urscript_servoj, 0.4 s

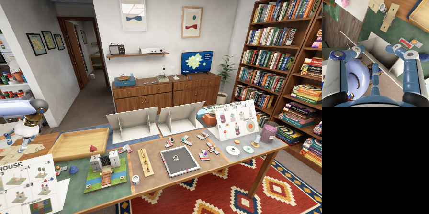R joints 1 36 -46 85 52 100 40, 501 -103 323, 3 63 -78, -4 -78 -63, 57, tips 0 -37 147, 31 18 147, -32 18 147. Torso joints 580. Base. Camera -213 -640 801, 84 -26 -47, -31 -95 -2
servoj([0.0110, 0.6325, -0.8038, 1.4806, 0.9153, 1.7437, 0.7027])
rq_move(152)
set_thumb([0.000, -0.037, 0.147])
set_index([0.031, 0.018, 0.147])
set_middle([-0.032, 0.018, 0.147])
set_torso([0.580])
set_base([0.000, 0.000, 0.0000])

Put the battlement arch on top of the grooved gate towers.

servoj([0.0099, 0.6311, -0.8041, 1.4825, 0.9148, 1.7429, 0.7026])
set_index([0.032, 0.019, 0.147])
set_base([0.000, 0.014, 0.0001])
